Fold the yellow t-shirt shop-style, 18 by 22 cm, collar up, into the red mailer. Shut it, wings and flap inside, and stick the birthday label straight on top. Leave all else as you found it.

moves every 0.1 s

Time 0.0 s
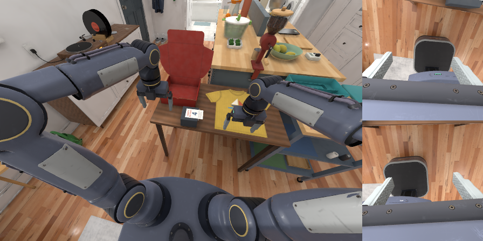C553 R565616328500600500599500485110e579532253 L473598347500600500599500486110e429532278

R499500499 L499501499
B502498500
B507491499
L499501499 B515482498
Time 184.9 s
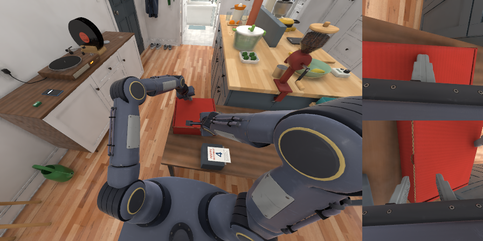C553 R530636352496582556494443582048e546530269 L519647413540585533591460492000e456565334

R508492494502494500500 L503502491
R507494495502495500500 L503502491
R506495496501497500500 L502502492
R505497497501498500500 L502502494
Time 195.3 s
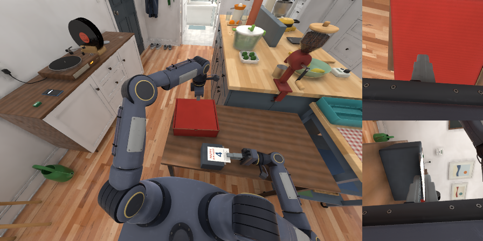C553 R559651312400501510499400500006e619661229 L527627392509599513495513401000e467560329

R499499500500500500497
hold
hold
hold
R499499499500500499500
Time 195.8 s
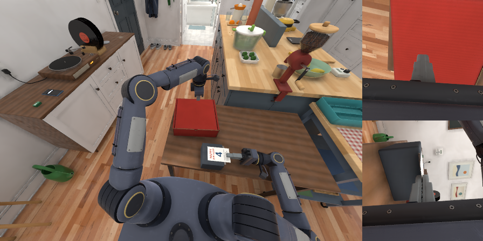C553 R559650312400500510500400500000e619661229 L527627392509599513495513401000e467560330

R499498499500500498500
R499496499500500497500
R499494499500500497500
R500494499500500497500
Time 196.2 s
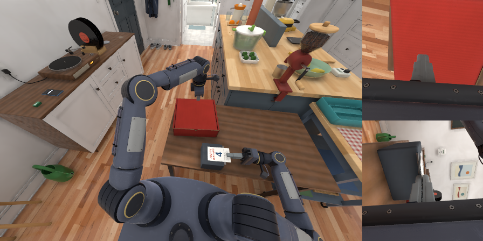C553 R559649312401504510496400500000e620659229 L527627392509599513495513401000e467560329

R500493499
R501493499500500498500
R500492499499500497500
R500492500499500497500
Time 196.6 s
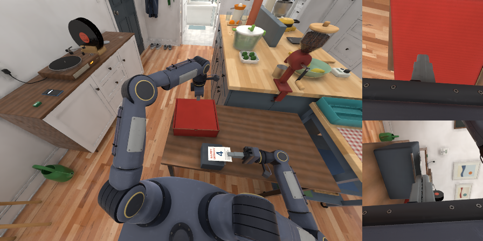C553 R560646312401508510492400501000e622657230 L527627392508599513495513401000e467560329

R501492500500500498500
R501493499
R500495499500500499500
hold
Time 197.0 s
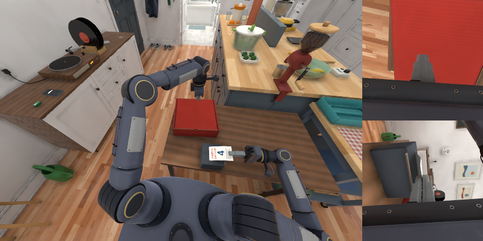C553 R560644312401510510490400501000e624654230 L527627392509599513495513401000e467560329

hold
hold
R499495500500500499500
R499491501500501498500
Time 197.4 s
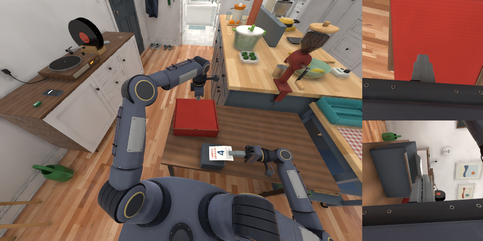C553 R560643312401511510489401501000e624654230 L527627392509599513495513401000e467560329

R499486502500503497500
R499483503500504497500
R498480504499505496500
R498479506499506495500
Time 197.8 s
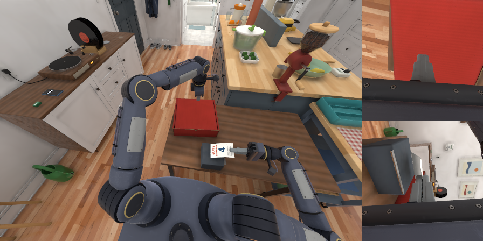C553 R560636314402516515485401503000e627648230 L527627392508599513495513401000e467560329

R497480508499507495500
R497482509499509495500
R496483510499510495500
R495485510498511495500
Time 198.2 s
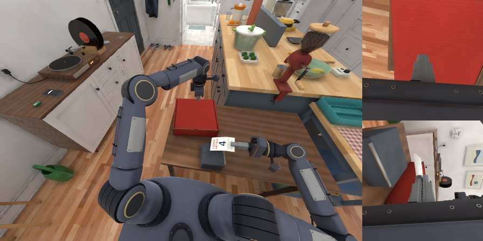C553 R559629318407524527477403507000e631639230 L527627392508599513495513401000e467560329

R494487511498511495500
R494488512498511495500
R493490512498511495500
R492492512498511495500
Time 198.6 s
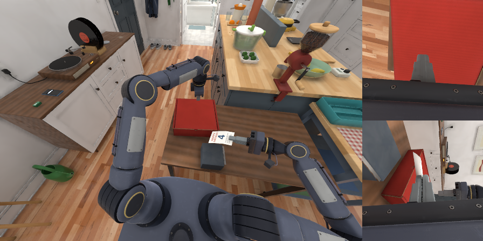C553 R557624323414532541472405515000e634628230 L527627392508599513495513401000e467560329

R491494512499511496500
R491496513499511496500
R491498514499511498500
R489499515500512500500
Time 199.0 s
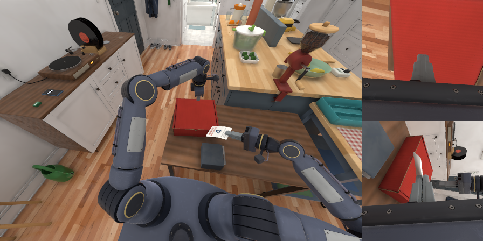C553 R553622330424537553470407522000e636614232 L527627392508599513495513401000e467560329

R488499515501513500500
R487498515501513500500
R487498514501512500500
R486499514501511501500
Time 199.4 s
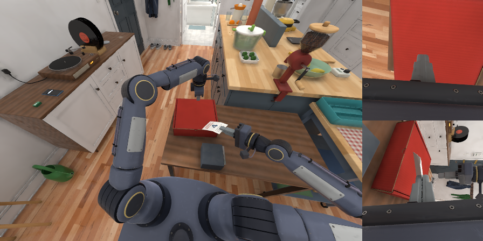C553 R548622336435537566474407526000e635591237 L527627392508599513495513401000e467560329

R485500512500509501500
R486499512500509501500
R488498512501510501500
R488497514502511500500
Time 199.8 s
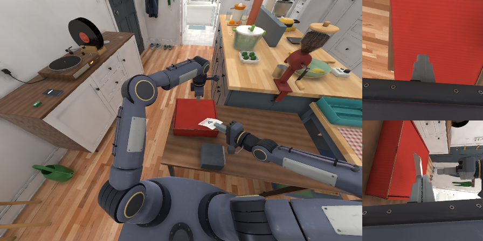C553 R543622342444536575480407530000e617555250 L527627392509599513495513401000e467560329

R488497515502512500500
R488497516502512500500
R488498515502512500500
R487500515502512500500
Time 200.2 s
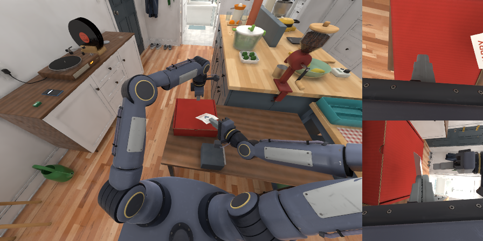C553 R538621349458533585486406529000e603544265 L527627392509599513495513401000e467560329

R486501514501512500500
R486502514501512501500
R487502514502512501500
R488503514502512500500
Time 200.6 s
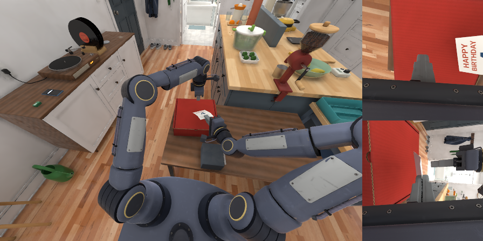C553 R533622356473530591492405529000e597546282 L527627392509599513495513401000e467560329

R486503514502513500500
R486504514502513500500e479517543
R487504514503512500500
R489504512503510501500
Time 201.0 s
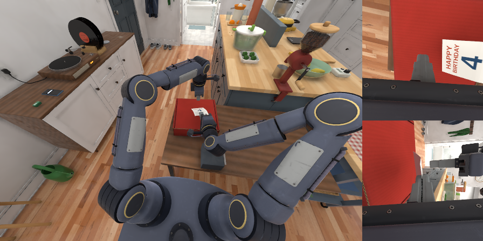C553 R527624362491527596497404527000e588553299 L527627392509599513495513401000e467560329

R490503510502509501500
R492503508501508500500
R493502507501507500500
R494501505501505500500
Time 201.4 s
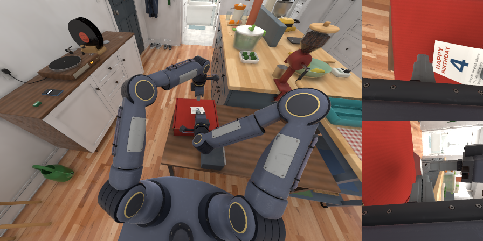C553 R524626366502525597500403525000e579557308 L527626392509599513495513401000e467560329

R496501503501503500500
R498500501501502500500
hold
hold
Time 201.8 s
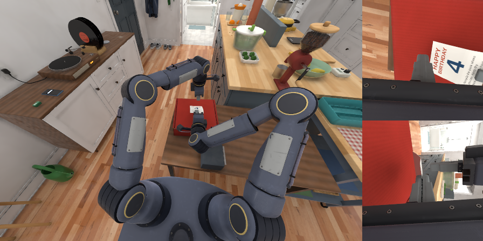C553 R523626367506524597501403524000e577559310 L527626392509599513495513401000e467560329

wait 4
R501500499
hold
R500499499
hold
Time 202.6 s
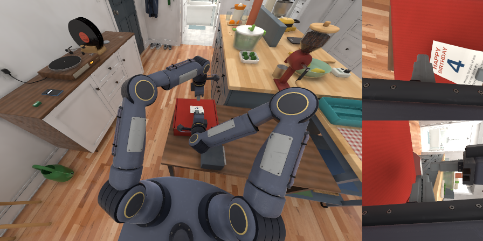C553 R523626367506524597501403524000e577559310 L527626392509599513495513401000e467560329

hold
R500500501
R500501503499500500500
R501502506498500500500
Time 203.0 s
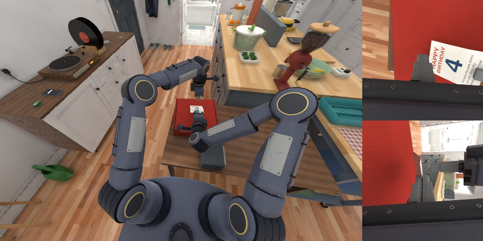C553 R523627368506525597501403525000e577559310 L527626392509599513495513401000e467560329

R501503507498500500500
R501505508498499500500
R501506509497499500500e506505502
R501506508497500501500
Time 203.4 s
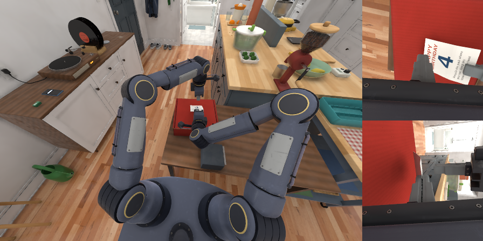C553 R524629372505529596501404529000e579560311 L527627392509599513495513401000e467560329

R500506507497500501500
R500508506497500500500
R500509505
R500509504498500500500 L499501499
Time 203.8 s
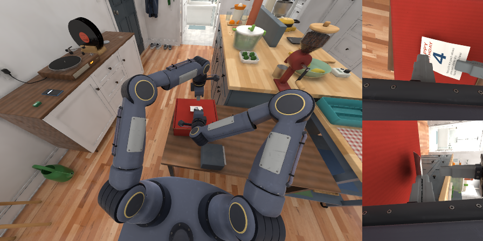C553 R524633375505532594502405532000e579562312 L527627392509599513495513401000e467560329

R500508502498500500500 L499503499
R500508500 L499505499
R499508497 L498507499
R499508496 L498509499499500500500
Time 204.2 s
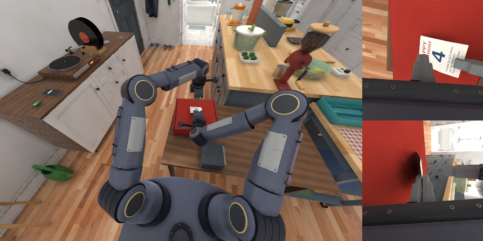C553 R524637375505534594502406534000e578564314 L527630392509599512495513401000e467560329

R499508495e501508506 L498509499
R500507495 L498509498499500501500
R500507495 L498509498
R500507496 L499508499
